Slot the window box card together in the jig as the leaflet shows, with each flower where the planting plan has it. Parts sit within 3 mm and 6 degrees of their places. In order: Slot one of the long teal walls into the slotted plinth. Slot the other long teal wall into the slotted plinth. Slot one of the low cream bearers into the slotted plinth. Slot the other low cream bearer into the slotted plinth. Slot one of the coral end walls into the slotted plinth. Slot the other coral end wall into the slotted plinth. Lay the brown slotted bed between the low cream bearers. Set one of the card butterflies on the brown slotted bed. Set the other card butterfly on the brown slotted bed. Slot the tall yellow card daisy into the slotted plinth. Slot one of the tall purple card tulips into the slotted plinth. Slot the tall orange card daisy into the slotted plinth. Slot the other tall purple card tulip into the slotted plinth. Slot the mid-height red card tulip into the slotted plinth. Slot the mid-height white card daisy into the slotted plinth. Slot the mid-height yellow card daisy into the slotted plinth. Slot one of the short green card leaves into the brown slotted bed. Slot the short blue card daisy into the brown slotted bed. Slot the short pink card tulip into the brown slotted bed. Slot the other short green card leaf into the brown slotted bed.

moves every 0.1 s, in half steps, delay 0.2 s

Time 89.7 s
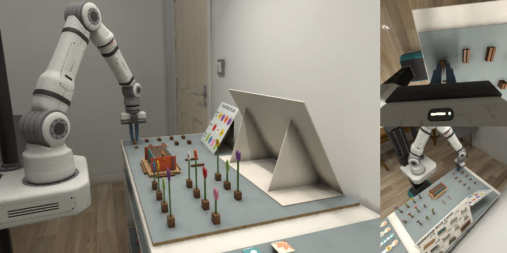C512 R433586568500600500595500530006e406459509

hold
hold
R500492500
R500486500
R500484500
R502484496
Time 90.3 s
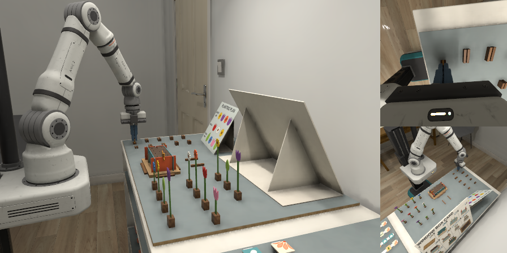C512 R432585568500600500595500530001e406459509

R508482484
R516480468
R529478444
R539476420
R551474401
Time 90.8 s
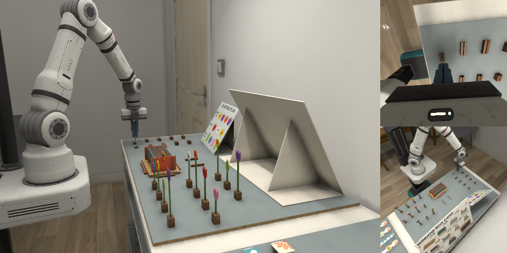C512 R435580563500600500595500530001e405457504

R557476389
R561476383
R561476383
R559476385
R557478391
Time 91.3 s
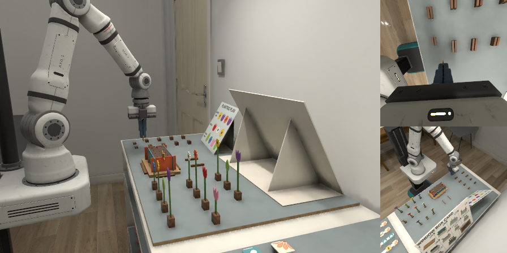C512 R449574536500600501595500530001e405451487

R551480403
R543486418
R533492436
R525498452
R514502472
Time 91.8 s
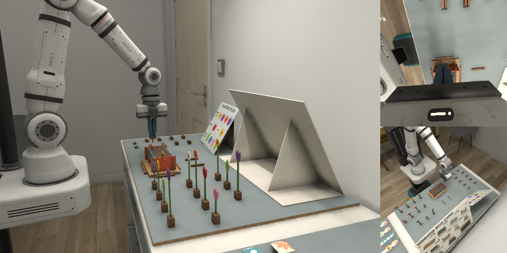C512 R463569511500600501595500530001e403448475

R506504488
hold
hold
hold
R502500500
hold
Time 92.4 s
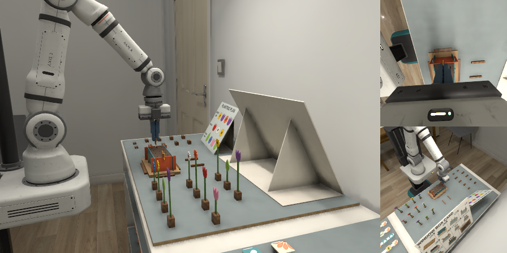C512 R465569506500600500595500530001e403448473

R500500500
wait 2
R500504500
R498508500
R498512500
R498512500
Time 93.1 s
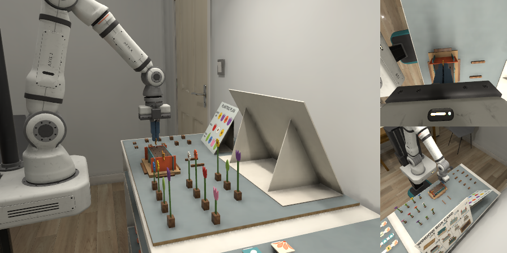C512 R465569506500600500595500530001e404448474

R500512500
R500510500
R500508500
R500508500
R500506500
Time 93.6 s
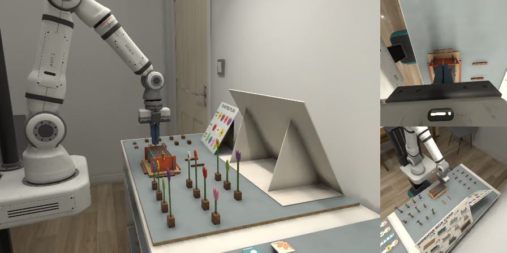C512 R465573506500600500595500530001e406449475

hold
hold
R500502500500500500511
hold
R500502500
hold
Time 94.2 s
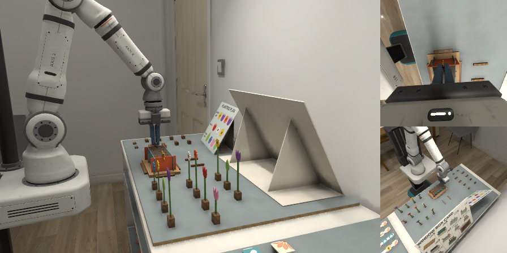C512 R465574506501600500595499530009e406449475

R500494500
R500486500
R500480500
R500480500
R508480494
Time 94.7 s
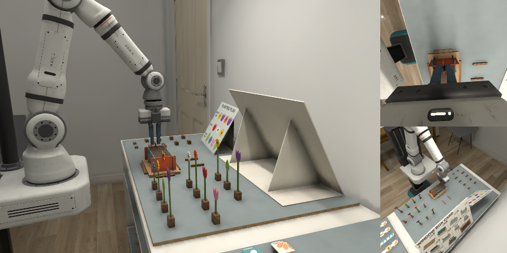C512 R465572506500600500595500530012e406449475

R518478482
R538474466500500500504
R561470449
R579468431
R591468419
